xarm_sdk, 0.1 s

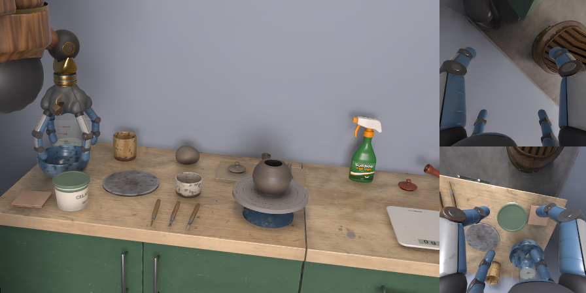R 610 -119 185, 1 0 -100, 57 82 1, 135, tips 0 -77 179, 78 0 179, 0 77 179, -77 0 179. L 412 409 152, 0 0 -100, 0 -100 0, 195, tips 0 110 179, 110 0 179, 0 -110 179, -110 0 179. Camera -673 -672 753, 92 9 -38, 12 -99 6
right.set_servo_cartesian([610.3, -118.6, 185.1, 179.6, 0.2, 145.2])
right.set_gripper_position(589)
right.move_thumb(0.0, -77.5, 179.0)
right.move_index(77.6, 0.3, 178.9)
right.move_middle(0.3, 77.5, 178.7)
right.move_ring(-77.3, 0.3, 178.8)
left.set_servo_cartesian([411.9, 409.4, 151.5, 180.0, 0.1, 0.0])
left.set_gripper_position(850)
left.move_thumb(0.0, 109.7, 178.9)
left.move_index(109.7, 0.0, 178.8)
left.move_middle(0.0, -109.8, 178.8)
left.move_ring(-109.8, 0.0, 178.8)

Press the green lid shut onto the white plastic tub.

right.set_servo_cartesian([610.1, -119.2, 205.5, 179.8, 0.0, 145.2])
right.set_gripper_position(592)
right.move_thumb(0.0, -77.8, 179.0)
right.move_index(78.1, 0.3, 178.9)
right.move_middle(0.3, 77.9, 178.7)
right.move_ring(-77.7, 0.3, 178.8)
left.set_servo_cartesian([412.2, 409.3, 151.4, 180.0, 0.1, 0.0])
